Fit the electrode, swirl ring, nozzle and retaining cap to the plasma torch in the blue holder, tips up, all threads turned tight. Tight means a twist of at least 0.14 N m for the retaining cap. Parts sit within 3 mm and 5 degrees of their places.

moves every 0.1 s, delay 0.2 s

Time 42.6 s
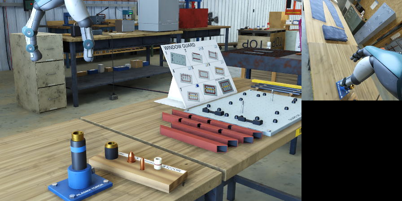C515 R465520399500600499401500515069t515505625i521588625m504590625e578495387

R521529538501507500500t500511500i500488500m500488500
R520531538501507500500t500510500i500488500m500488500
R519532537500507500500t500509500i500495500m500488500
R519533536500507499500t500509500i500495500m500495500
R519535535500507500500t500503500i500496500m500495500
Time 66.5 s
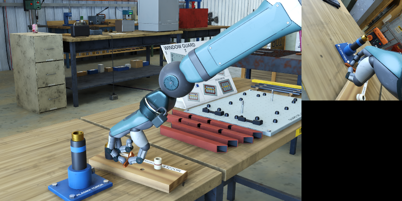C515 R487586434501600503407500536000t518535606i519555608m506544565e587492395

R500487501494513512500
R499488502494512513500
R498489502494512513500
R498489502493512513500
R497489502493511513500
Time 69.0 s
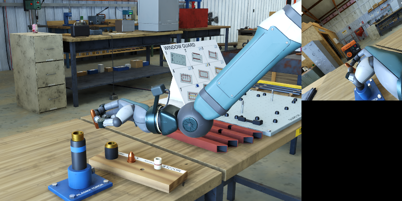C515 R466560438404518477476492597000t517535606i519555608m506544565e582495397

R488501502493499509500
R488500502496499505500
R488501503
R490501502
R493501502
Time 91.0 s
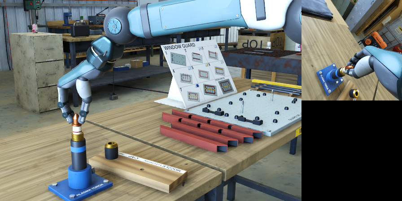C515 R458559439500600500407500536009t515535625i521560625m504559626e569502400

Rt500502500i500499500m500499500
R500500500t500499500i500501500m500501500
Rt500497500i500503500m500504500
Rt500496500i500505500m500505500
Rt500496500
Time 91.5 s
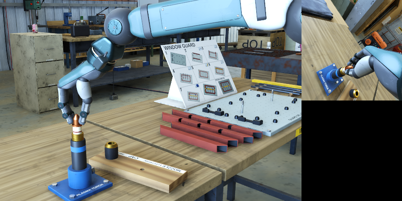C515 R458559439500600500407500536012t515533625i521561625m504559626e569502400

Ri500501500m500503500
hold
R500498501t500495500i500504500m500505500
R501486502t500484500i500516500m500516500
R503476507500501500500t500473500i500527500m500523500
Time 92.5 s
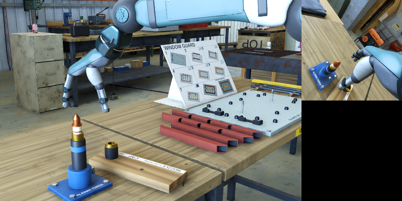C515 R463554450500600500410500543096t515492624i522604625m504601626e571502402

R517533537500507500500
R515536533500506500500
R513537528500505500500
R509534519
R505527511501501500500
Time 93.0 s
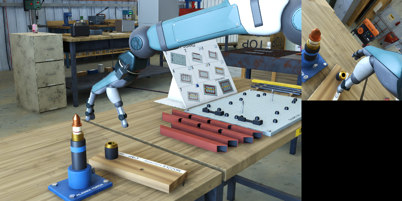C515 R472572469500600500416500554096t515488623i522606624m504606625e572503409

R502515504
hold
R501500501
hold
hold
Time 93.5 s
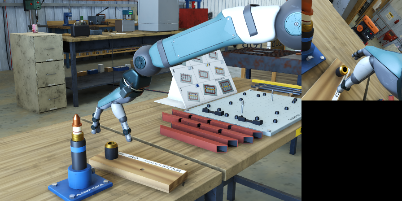C515 R474581473500600500417500556096t515488623i522606624m504606625e570505412

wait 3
Ri499500500m500495501
Ri497500500m500472497
Ri495500500m501447477
Ri495500500m502448459
Rm502470456
Rm501490472
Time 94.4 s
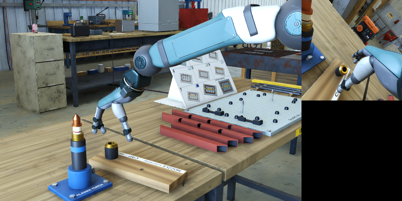C515 R474581473500600500417500556081t515488623i518606624m504562612e571505412

Rm500499489
Rm500499496
R500501500t500508502i500495502
R499506499t500517502i500488502
R499512498t500516501
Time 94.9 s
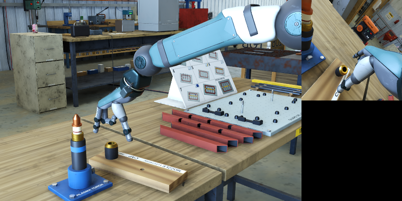C515 R474581473500600501417500556072t515488623i515606624m506544575e571505412

R499516499t500511500i500488500
R499518499t500510500i500490500
R500517499t500512500i500489500
R500512500t500505500i499489500
R500506500t500503500i499496500
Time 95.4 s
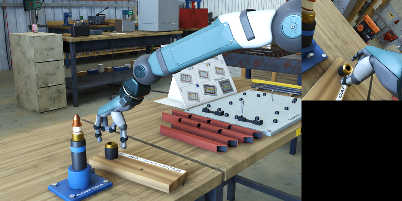C515 R474588473500600500417500555044t515507625i516588626m506543574e569507413

Rt500502500i500495500
hold
Rt500503500i500494500
Rt500504500i500494500
Rt500504500i500494500
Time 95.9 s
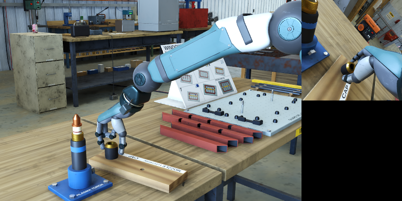C515 R474591473500600500417500555031t515515625i515578626m506543574e568508414

Rt500505500i500493500
Rt500505500i500493500
Rt500505500i500493500
Rt500501499i500497499
Rt500506499i500493498
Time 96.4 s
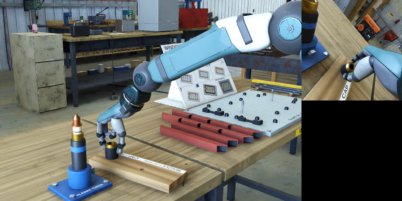C515 R474591473500600500417500555021t515520625i515569626m506543574e568508414

Rt501511498i501490497m500500497
Rt501514498i502488497
Rt501513497m500500497
Rt501513497i502487497m500500497
Rm500500497
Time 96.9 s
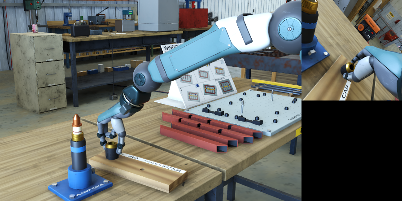C515 R474591473500600500417500555019t515521625i515567625m506543572e568508414

Rm500500497
hold
R500498500m500500497
R500489500
R499477499m500500497
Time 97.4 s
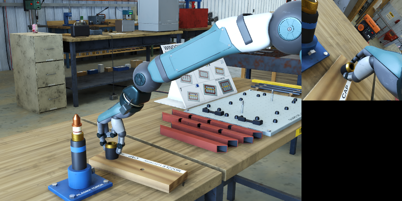C515 R474591473500600500417500555018t515522624i516567626m506543567e568508413

R498465495500499500500
R496458491
R494455486500497500500m500501499
R491456482500496500500
R489459477500496500500
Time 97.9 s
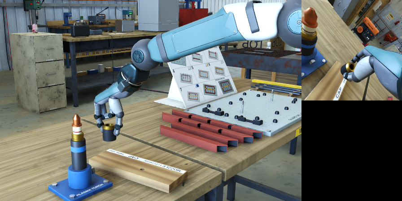C515 R472575470500600500416500554018t515522624i516567626m506543564e571505411

R487462473499495500500
R485466469500494500500
R483471465500493500500
R482478462500493500500
R482485463499493500500
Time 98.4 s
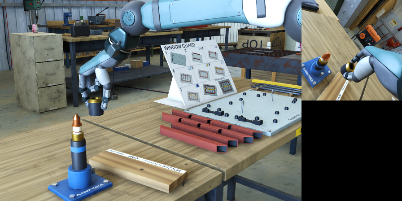C515 R465554456500600501411500546019t515522624i516567626m506544563e572502405

R485492469499495500500
R489497477500496500500
R494500487
hold
hold
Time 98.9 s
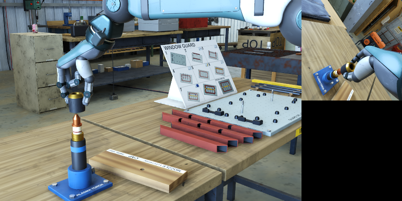C515 R458548440500600500407500536019t515522624i516567626m506544563e568503401

R500500499500500500500
hold
hold
R500503500
R500507500
R501511500
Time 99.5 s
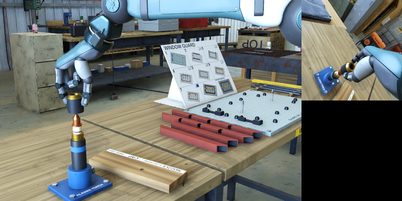C515 R457549440500600500407500536019t515522624i516567626m506544563e568503401

R501513500
R500513500
R500515500
R500515500
R500514500
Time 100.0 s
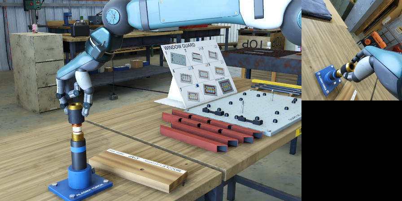C515 R457556440500600500407500536019t515522624i516567626m506544563e568503400

R501512500
R500510500
R500508500
R500506500
R500503500
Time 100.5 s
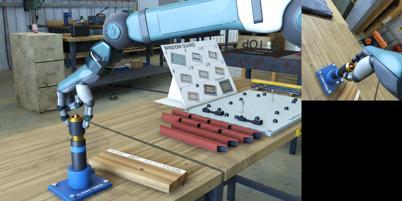C515 R458563440500600500407500536019t515522624i516567626m506544563e568503401

hold
R500501500
hold
Rt501512498i501489497m500500501
Rt500500499i500500499m500500502
Rt500495500i501505500m500500503
Rt496496500i505504500
Rt489500500i511500500m500500502
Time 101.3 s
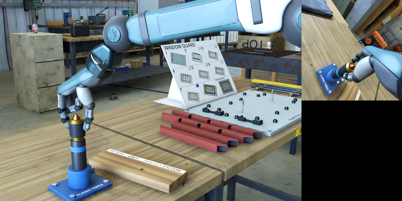C515 R458563440500600500407500536022t515520624i516569625m506544565e568503401

Rt484505500i515495500m500500502
Rt485508500i514493500
Rt493509500i507492500m500500502
Rt502511500i498489499
Rt509513499i493486497
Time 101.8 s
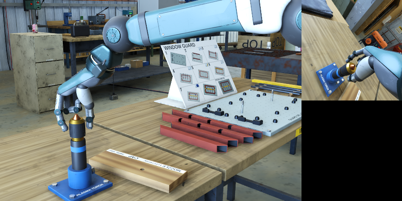C515 R458563440500600500407500536016t497523624i533565626m506544568e568503401

Rt511509500i492489497
Rt511508500m500500501
Rt511508500
Rt512508499i493491496
Rt513509498i492491496
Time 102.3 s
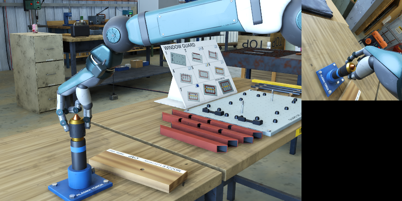C515 R457563440500600500407500536011t501527625i530561626m506544570e568503401

Rt514509498i491490496
Rt513511497i491489496
Rt513512497i493488496
Ri496487496
Rt505500500i497501500
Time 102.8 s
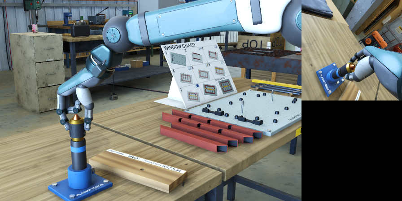C515 R457563440500600500407500536018t510522625i519566626m506544570e568503401

Rt503498499i498503500
Rt502496500i499505500
Rt499497500i501503500
Rt491499500i508501500
Rt484503500i515497500
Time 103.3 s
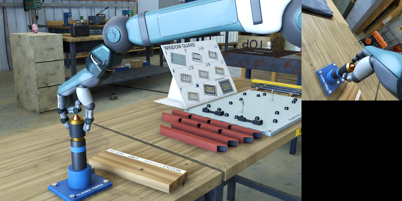C515 R458563440500600500407500536024t517518625i515570626m506544570e568503401

Rt482507500i516493500
Rt488509499i511492499
Rt498511500i502490499
Rt507513499i495488497
Rt510513499i492487497
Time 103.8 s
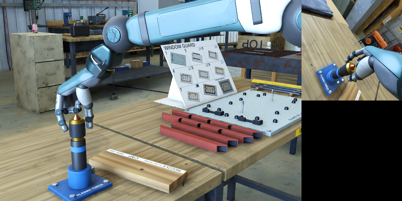C515 R458563440500600500407500536012t497526624i533562626m506544570e568503401

Rt511508500i493490497
Rt511507500i493490497
Rt512508499i493490496
Rt512509498i492491496
Rt513509498i491491496
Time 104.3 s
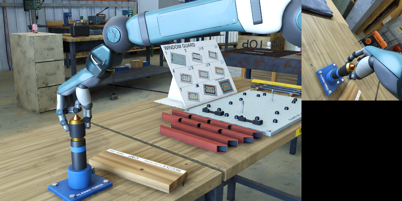C515 R457563440500600500407500536011t501527625i530561626m506544570e568503401

Rt514510497i492490496
Rt513512497i493489496
Rt512513497i495488497
hold
Rt504499500i497501500
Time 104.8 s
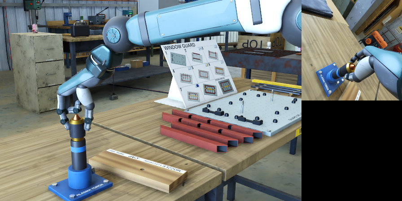C515 R458564440500600500407500536019t513522625i517567626m506544570e568503401

Rt502496500i498504500
Ri499504500
Rt495498500i505503500
Rt487501500i513499500
Rt482506499i517494499
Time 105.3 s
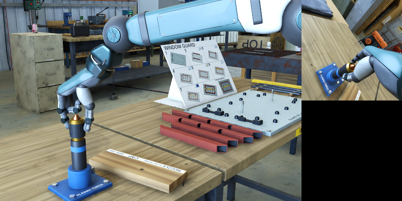C515 R458563440500600500407500536024t515518625i515571626m506544570e568503401

Rt485508499i515492499
Rt494509500i506491499
Rt504512500i497489498
Rt509514499i492487497
Rt511509500
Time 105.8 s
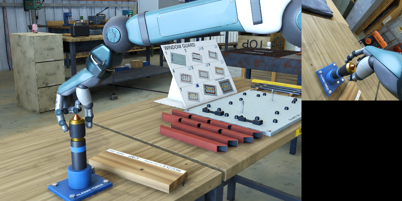C515 R458563440500600500407500536011t497526624i534562625m506544570e568503401

Rt511508500i493490497
Rt512507500i493490497
Rt512508498i492491496
Rt513509498i491491496
Rt513510497i491490496
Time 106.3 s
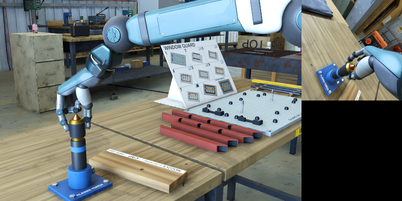C515 R457563440500600500407500536012t502526625i529562626m506544570e568503401

Rt513512497i492489496
Rt512513497i494488496
Rt510514497
Rt504500499i497501500
Rt502497499i498503500
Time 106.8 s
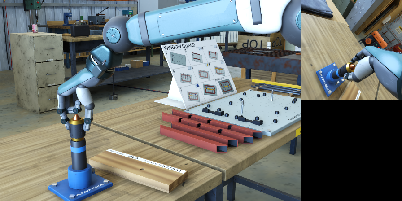C515 R458564440500600500407500536019t514522625i516566626m506544570e568503401

Rt501496499i499505500
Rt498497500i503503500
Rt490500500i510501500
Rt483504500i515496500
Rt483508500i516492500
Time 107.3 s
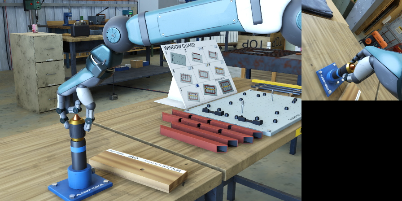C515 R458563440500600500407500536025t513517624i519571626m506544570e568503401

Rt490509500i509491499
Rt500511500i500490499
Rt508513500i494487498
Rt510513499i493487497
Rt511508500i493490497
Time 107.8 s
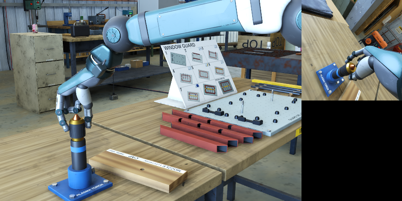C515 R458563440500600500407500536009t498528624i532560626m506544570e568503401

Rt511508499
Rt512508499i492491496
Rt513508498i492491495
Rt513509498i491490496
Rt514511497i492490496
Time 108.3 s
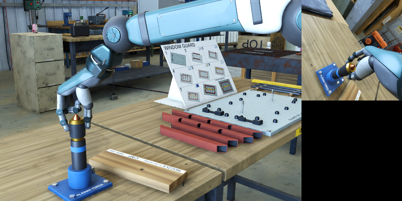C515 R457563440500600500407500536012t502526625i528562626m506544570e568503401

Rt513512497i493489496
Rt511514497
Rt509514497i498487497
Rt504498500i498502500
Rt502496500i498505500
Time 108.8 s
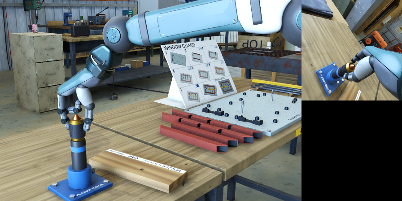C515 R458564440500600500407500536019t515522625i516567626m506544570e568503401

Rt500496500i500504500
Rt493498500i506502500
Rt485502500i513498500
Rt482507500i517494500
Rt487509500i513492500
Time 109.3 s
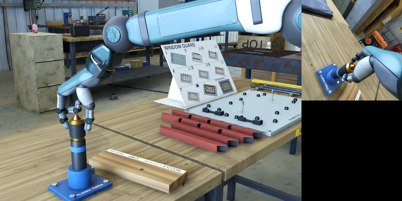C515 R458563440500600500407500536025t512518625i519571626m506544570e568503401

Rt496510499i504491499
Rt505512499i496488497
Rt509513499i492486497
Rt511508500i493489497
Rt511508500i493490497
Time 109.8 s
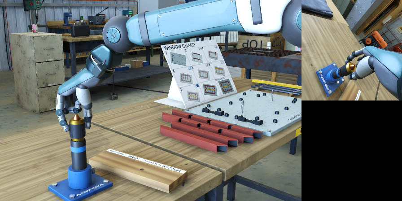C515 R458564440500600500407500536009t499529624i532561625m506544570e568503401

Rt512508499i493490496
Rt512508498i492491496
Rt513509498i491490496
Rt514510497i492490496
Rt513512497i493489496
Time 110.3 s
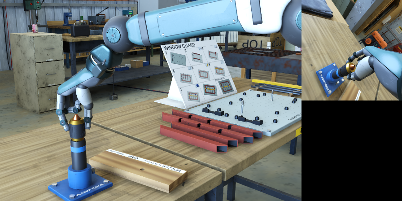C515 R457563440500600500407500536015t504524625i525564626m506544570e568503401

Rt512513497i494488496
Rt510514497
Rt504500500i497501500
Rt503497499i499504500
Rt502496500i500505500
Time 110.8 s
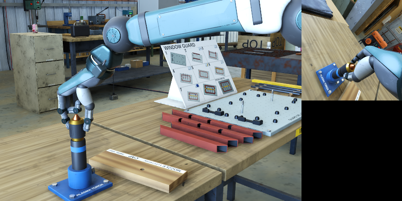C515 R458564440500600500407500536019t515521625i515567626m506544570e568503401

Rt497497500i504503500
Rt488500500i511500500
Rt482505500i516495500
Rt483508500i515492500
Rt492509500i507491500
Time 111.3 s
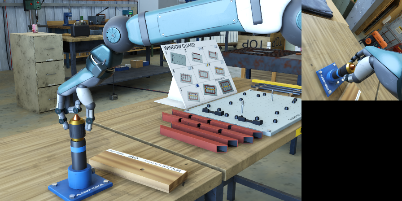C515 R458563440500600500407500536025t509518625i522571626m506544570e568503401

Rt502512499i498489498
Rt509514499i493487497
Rt511509500i493489497
Rt511508500
Rt511508499i493490496
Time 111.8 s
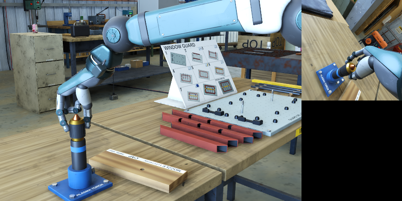C515 R458563440500600500407500536009t499529624i531561626m506544570e568503401

Rt512508499i493490496
Rt513509498i492490496
Rt514510498i492490496
Rt514511497i492489496
Rt512512497i493488496
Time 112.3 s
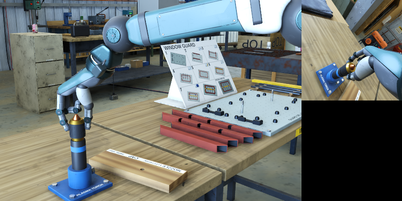C515 R457563440500600500407500536015t505524625i526564626m506544570e568503401

Rt510514496i495487496
Rt505500500i496500500
Rt503498500i498503500
Rt502496500i499505500
Rt499497499i501503499
